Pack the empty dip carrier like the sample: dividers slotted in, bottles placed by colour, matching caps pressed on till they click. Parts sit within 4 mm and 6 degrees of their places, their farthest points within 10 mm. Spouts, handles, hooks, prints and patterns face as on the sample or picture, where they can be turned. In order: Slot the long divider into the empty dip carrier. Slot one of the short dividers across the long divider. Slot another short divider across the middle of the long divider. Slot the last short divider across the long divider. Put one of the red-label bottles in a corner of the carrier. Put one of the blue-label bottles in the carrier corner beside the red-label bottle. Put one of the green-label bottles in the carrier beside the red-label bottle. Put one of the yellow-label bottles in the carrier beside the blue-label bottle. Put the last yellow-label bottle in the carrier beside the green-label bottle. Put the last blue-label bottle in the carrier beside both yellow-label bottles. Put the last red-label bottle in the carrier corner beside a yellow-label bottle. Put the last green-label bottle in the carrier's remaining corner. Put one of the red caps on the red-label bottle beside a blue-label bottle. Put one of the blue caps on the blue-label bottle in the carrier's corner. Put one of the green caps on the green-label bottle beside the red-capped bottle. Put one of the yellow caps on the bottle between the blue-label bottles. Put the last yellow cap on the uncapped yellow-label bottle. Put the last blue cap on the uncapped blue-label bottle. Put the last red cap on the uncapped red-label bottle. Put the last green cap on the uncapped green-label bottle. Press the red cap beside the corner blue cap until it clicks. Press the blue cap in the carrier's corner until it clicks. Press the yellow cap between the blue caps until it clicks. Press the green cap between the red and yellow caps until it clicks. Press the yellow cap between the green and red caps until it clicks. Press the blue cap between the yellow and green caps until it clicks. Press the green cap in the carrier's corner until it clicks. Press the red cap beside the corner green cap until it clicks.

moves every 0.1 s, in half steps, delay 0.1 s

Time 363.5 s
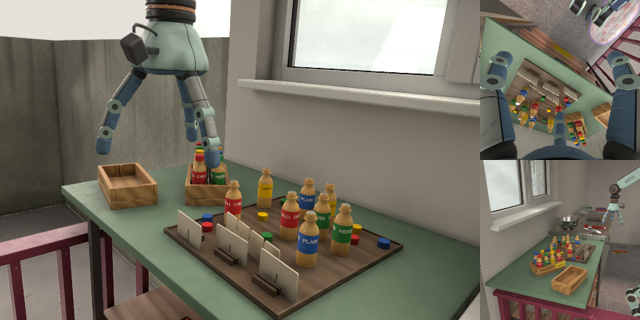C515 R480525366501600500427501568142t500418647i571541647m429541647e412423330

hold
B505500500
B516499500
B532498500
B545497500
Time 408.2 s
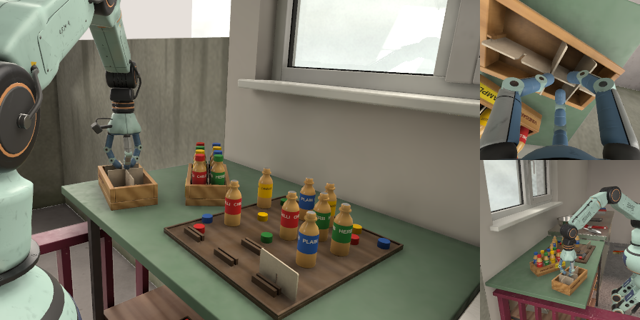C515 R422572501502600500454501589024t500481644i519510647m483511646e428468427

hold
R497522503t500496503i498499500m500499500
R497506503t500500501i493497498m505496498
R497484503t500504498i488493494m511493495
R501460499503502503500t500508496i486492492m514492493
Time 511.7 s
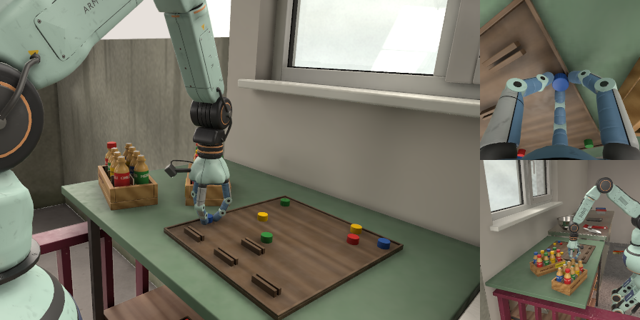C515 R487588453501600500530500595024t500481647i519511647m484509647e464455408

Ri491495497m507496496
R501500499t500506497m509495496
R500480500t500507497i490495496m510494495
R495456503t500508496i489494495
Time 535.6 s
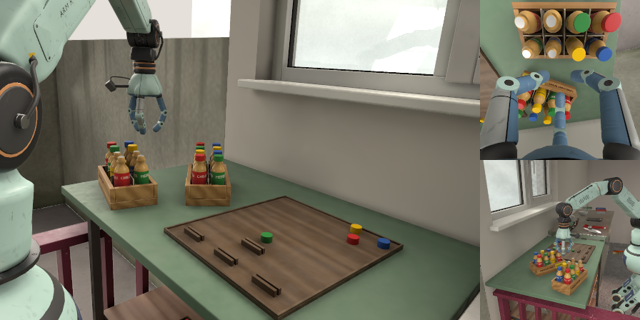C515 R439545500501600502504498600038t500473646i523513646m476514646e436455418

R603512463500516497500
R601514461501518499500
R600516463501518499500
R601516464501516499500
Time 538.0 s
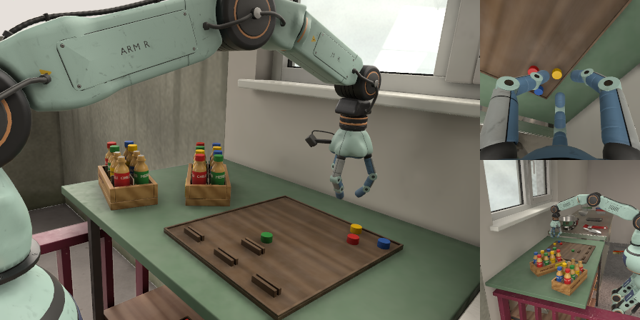C515 R570568452506600504571493570038t500473646i523513646m476514646e497482400

R535570488
R514556496500502497500
R503530500
hold
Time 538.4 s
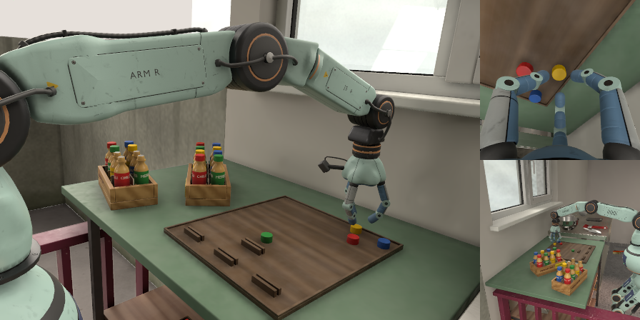C515 R577582449507600504573492567038t500473646i523513646m476514646e503497399

hold
R500516500t500504500i496498500m503498500
R499532501
R499532501m503498500
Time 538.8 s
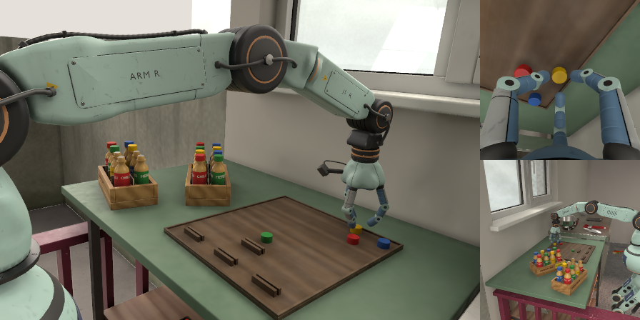C515 R577584449507600504573492567035t500475646i522513646m477513646e503497399

R500520500t500504500i496498500m503498500
R500510500i496498500m503498500
Rt500504500i496498500m503498500
Rt500503500i496498500m504498500
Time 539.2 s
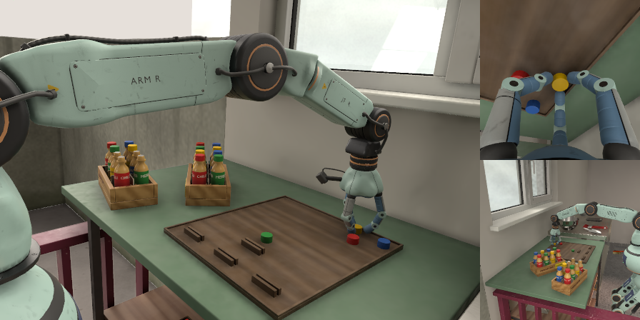C515 R576588449507600504573492567026t500479646i518510646m481511646e503500400

Rt500504500i498499500
Rt500498501i501500500m504498501
Rt500501499i496497498m503499499
Rt500506497i489493494m509495495
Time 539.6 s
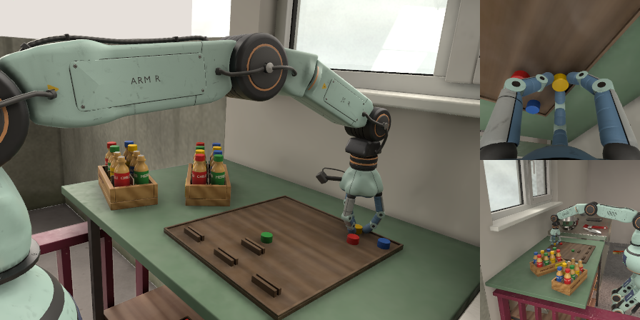C515 R576588449507600504573492567023t500480646i517510647m484510647e503500400

R500500500t500512495i483490491m513492492
R500480500t500513495i483491491m514491492
R496456502m513492493
R476432506499502501500
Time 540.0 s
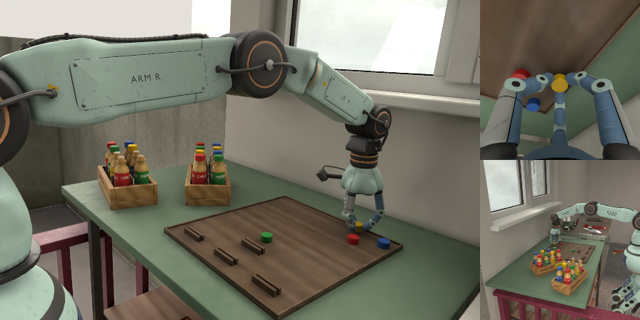C515 R576585449507600504573492567020t500482646i515509646m484509646e503499400

R454422510499504501500i485491492
R433428515500504500500
R415444521501504501500
R405460523500506503500
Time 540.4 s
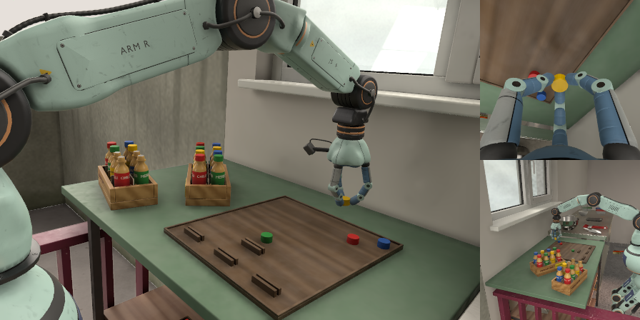C515 R565570452507600504575492566020t500482646i515509646m484509646e497481400

R401472524499508501500
R400478526499506501500
R401480524499506501500
R398480524499506501500
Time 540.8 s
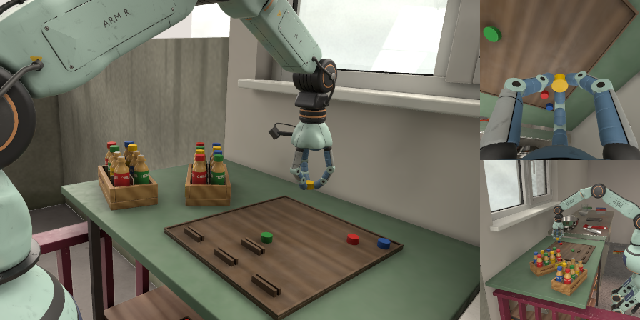C515 R544564458507600504578492562020t500482646i515509646m484509646e485465401

R398480524499506501500
R398480524500506503500
R398482524500508503500
R399482523499508501500
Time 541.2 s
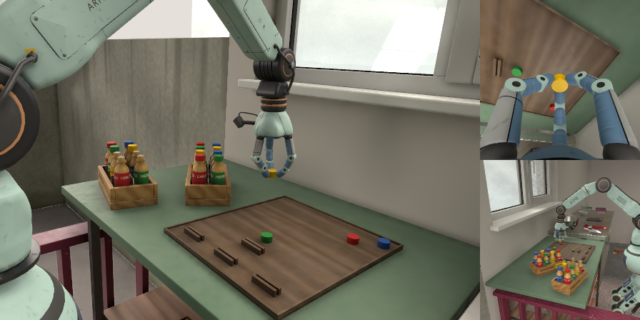C515 R521560463507600504581493558020t500482646i515509646m484509646e473455401

R400480526499506501500
R400480526501506501500
R401482524501506501500
R398480524499506501500
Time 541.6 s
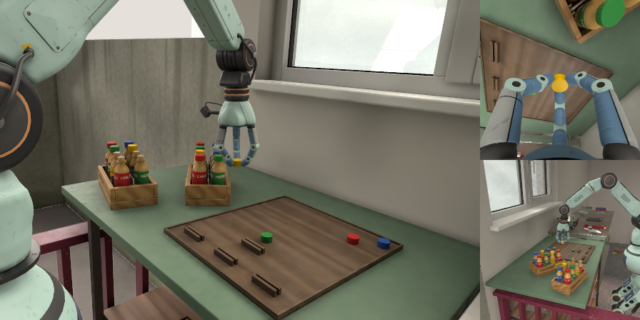C515 R500555469507600504584492553020t500482646i515509646m484509646e462448401

R398480524499506501500
R399482523499506501500
R399482523500506503500
R400480526501506501500
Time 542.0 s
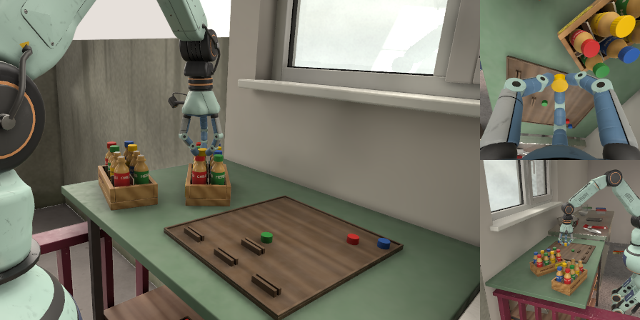C515 R477551474506600503587493550020t500482646i515509646m484509646e453444402

R400480526500506500500
R399482523499508501500
R399482523500508503500
R400482526500506503500
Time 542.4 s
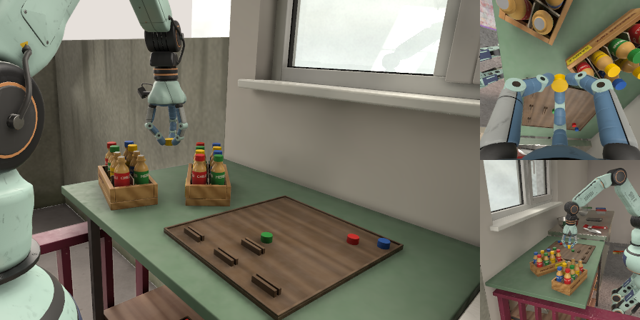C515 R455547479506600502589493545020t500482646i515509646m484509646e444442402

R400484526500506500500
R398492524500506500500t500512494i486491493
R401500524500506503500
R415520521500506503500
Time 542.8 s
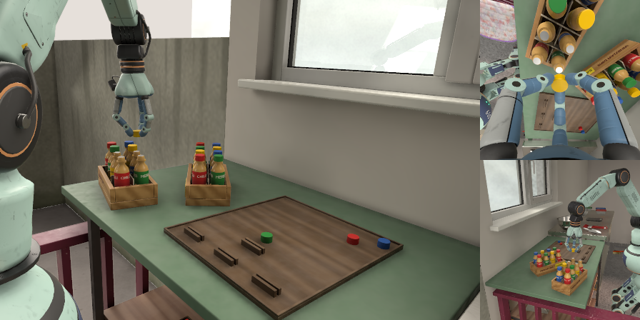C515 R431545485506600502591494540020t500482646i515509646m485509646e433444407

R436538515
R462546509500502500500
R485544505
R496528502
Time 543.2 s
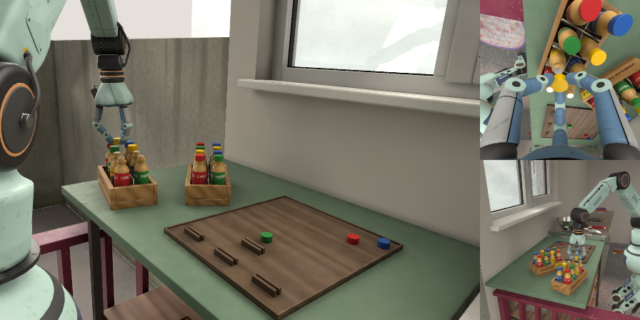C515 R421552488506600502592494538020t500482646i515509646m485509646e429448411

hold
hold
hold
R500506500501500501500
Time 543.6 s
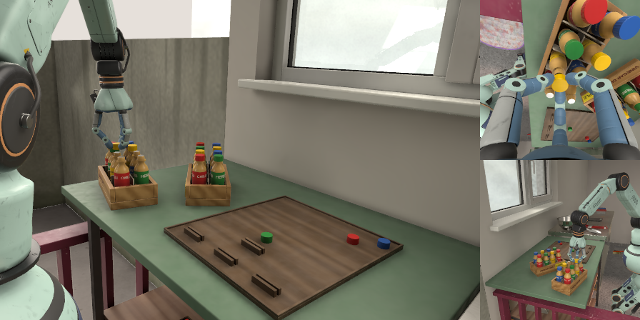C515 R421555488506600502592494538020t500482646i515509646m485509646e428449412

R499512499
R499516499500500503500
R500516500
R501514499500500500500
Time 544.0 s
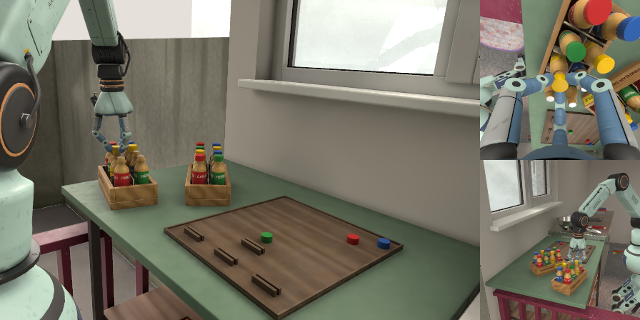C515 R421557488505600502592495538020t500482646i515509646m485509646e429450413

R500512500
R500510500
R500508500i485491492m512491493
hold
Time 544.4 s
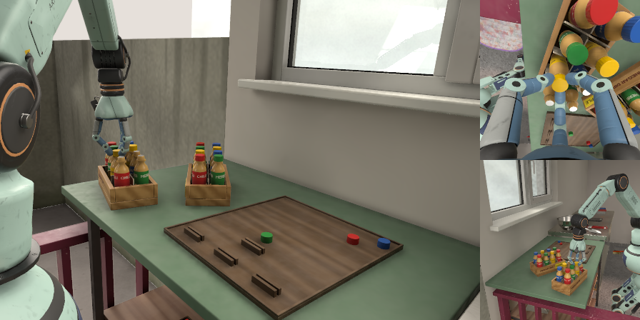C515 R421560488505600503592495538020t500482646i515509646m485509646e429451414

hold
R500504500t500509496i489493494m510493495
Rt500503499i496497499m503498499
Rt500499500i501500500m499501500
Rt500497500i503502500m497502500
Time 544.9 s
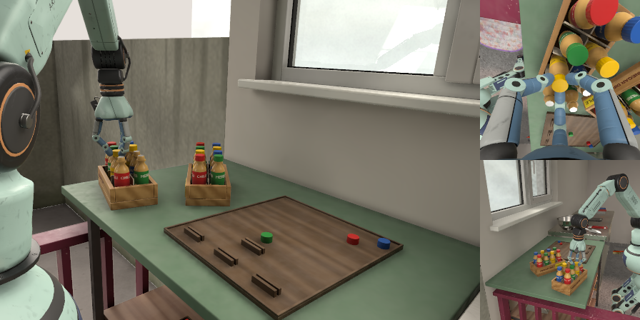C515 R421560488505600503592495538020t500482646i515509646m484509646e429451414

R501500499t500495500i504503500m496502500
R501494499t500492500i508504500m494504500
R500476500t500494501i506503500
R500458500
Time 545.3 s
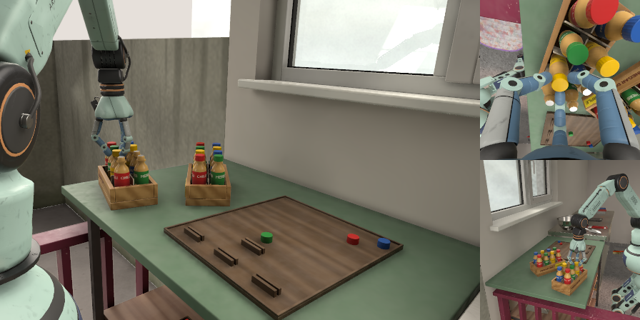C515 R421559488505600502592495538030t500476646i520512647m480511646e429451414

R511444497500498500500m498501501
R528440490500496500500
R557450481500492500500
R582468474500490500500
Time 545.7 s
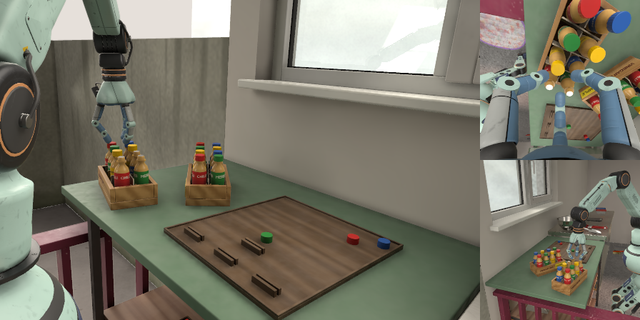C515 R424548487505600503592494539038t500473647i524514646m477514647e430446409

R597488469499488499500
R604502467499486499500
R604512467499486499500
R603514466499486499500
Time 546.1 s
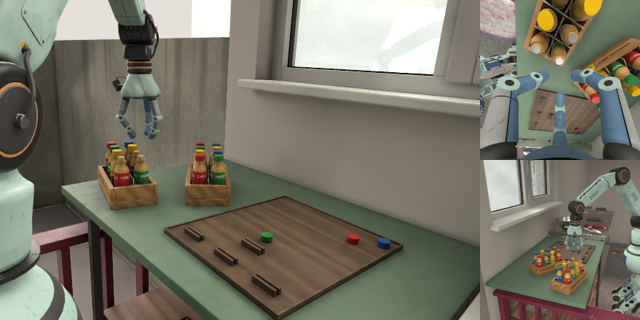C515 R443545480505600503588494548038t500473647i524514646m477514647e438441402

R603514466499486499500
R604516464499486499500
R604516467500486497500
R604514467500486497500
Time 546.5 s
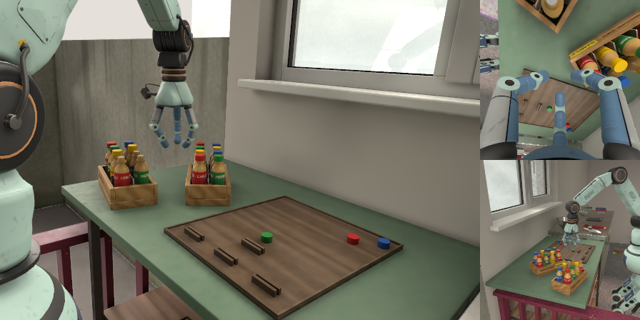C515 R466548473505600503582495557038t500473647i524514646m477514647e447440399

R603514466500486500500
R601514467499486499500
R604516467499486499500
R601516467499486499500
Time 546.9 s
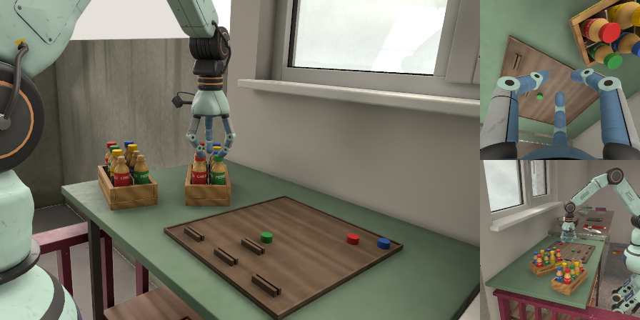C515 R489551465505600503576494565038t500473647i524514646m477514647e456442397

R603514466500486497500
R603514466500486497500
R603514468500486497500
R603516466499486499500
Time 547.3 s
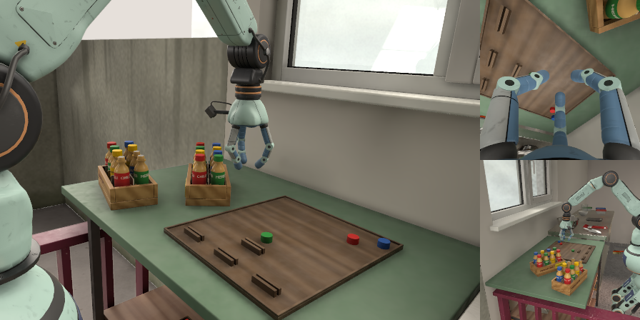C515 R511554457505600503568494573038t500473647i524514646m477514647e465445396

R603516466499486499500
R601516467501486499500
R603516466500486497500
R603514466500486497500
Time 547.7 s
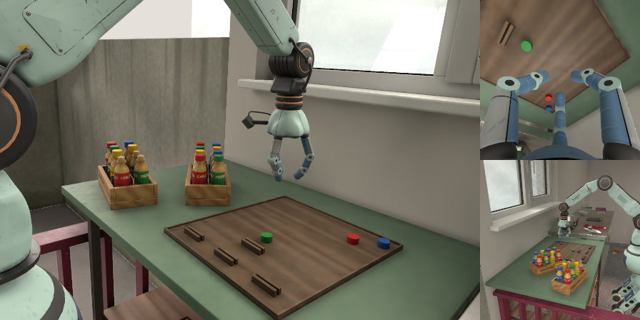C515 R534558450505600503560494580038t500473647i524514646m477514647e477452395

R604514467500486497500
R604516467499486499500
R604518467499486499500
R601520467500486497500
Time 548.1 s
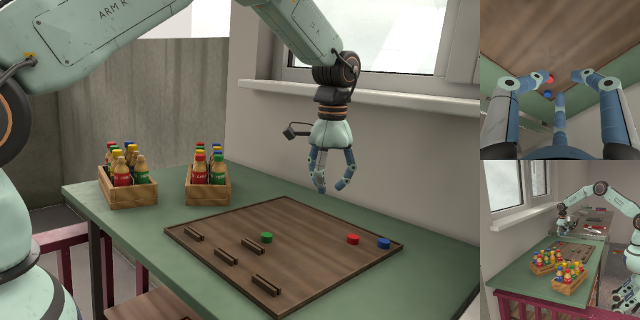C515 R556561442505600503551495586038t500473647i524514646m477514647e489463394

R599528467501488499500
R595538469501488499500
R581558475500490497500
R561574482500492497500
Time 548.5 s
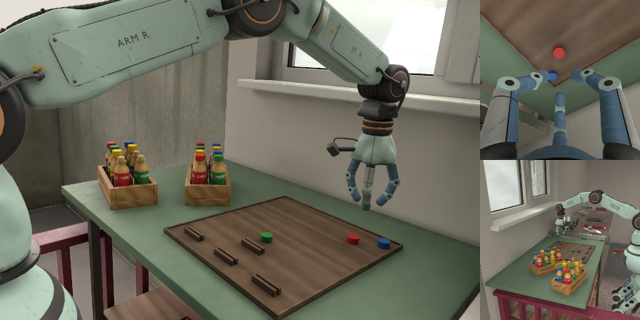C515 R578567435505600504542495591038t500473647i524514646m477514647e502480392

R536572489
R515556495500498497500
R503528500
hold
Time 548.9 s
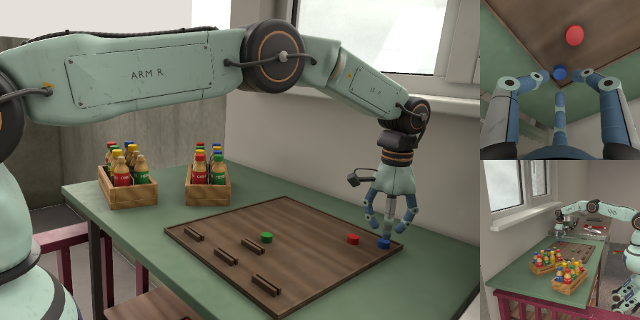C515 R587581432506600503538495592038t500473647i524514646m477514647e508497391

R500500500500500500500
hold
hold
R499518501t500505500i496498500m505497500
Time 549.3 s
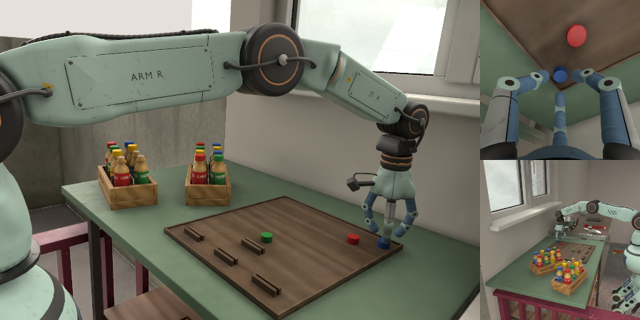C515 R587582432506600503538495592038t500473647i524514646m477514647e509498391

R500532503
R500532503t500505500i496498500m505497500
R500520500t500505500i496498500m505497500
R500510500t500505500i496498500m505497500
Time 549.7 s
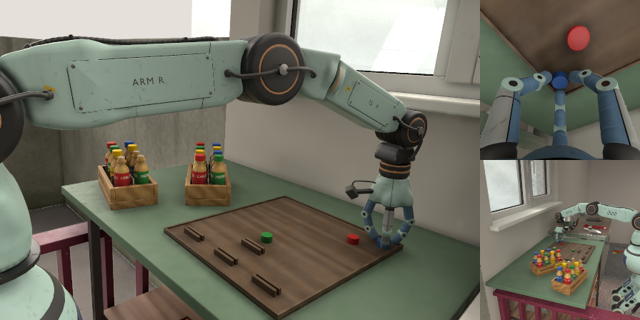C515 R587587432506600503538495592029t500477647i520512647m481511647e509501391

Rt500505500i496498500m505497500
Rt500505500i496497500m505497500
Rt500503499i497498499m504497498
Rt500507497i490494495m510494494
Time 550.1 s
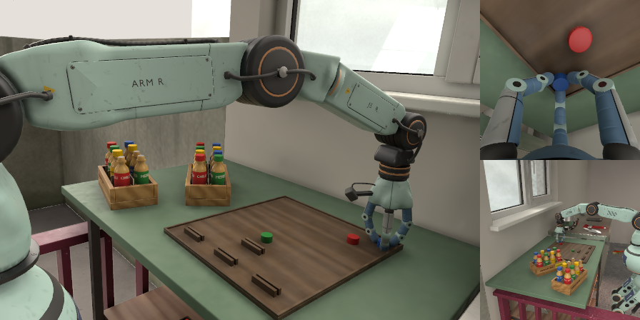C515 R587587432506600503538495592022t500481647i518510647m484509648e509502391

Rt500512494i484491491m516491490
Rt500513494i483491491m517491490
R500502503m516491491
R499482501m515491491
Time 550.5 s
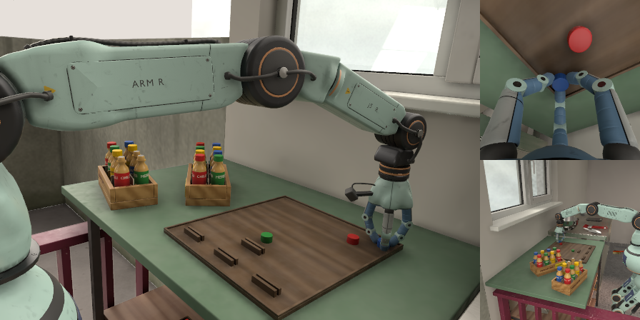C515 R587588432506600503538495592019t500482646i517509646m486508646e509502391

R495456503i484491491
R478430510501498499500
R454420518500496500500
R431426527500494500500
